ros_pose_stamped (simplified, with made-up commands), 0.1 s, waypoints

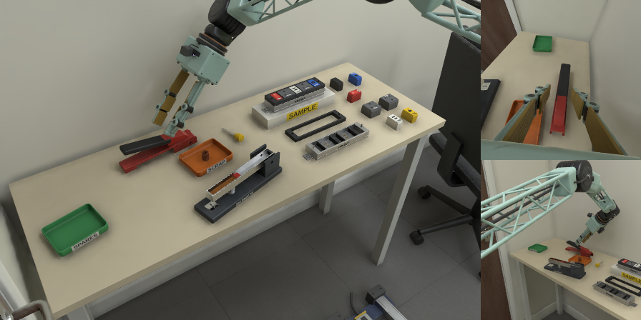R 1023 525 108, -7 67 -74, 100 8 -2, 58. Base. Camera 68 878 842, 64 -40 -66, -53 -84 0
pose: {position: {x: 1.0226, y: 0.5251, z: 0.1082}, orientation: {x: -0.636, y: -0.682, z: -0.239, w: 0.271}}
gripper: {position: 0.0578}
base: {forward: 0.0000, left: 0.0000, turn_left: 0.000}

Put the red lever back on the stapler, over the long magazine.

pose: {position: {x: 1.0268, y: 0.5268, z: 0.1075}, orientation: {x: -0.638, y: -0.677, z: -0.252, w: 0.267}}
base: {forward: -0.0003, left: 0.0002, turn_left: 0.000}
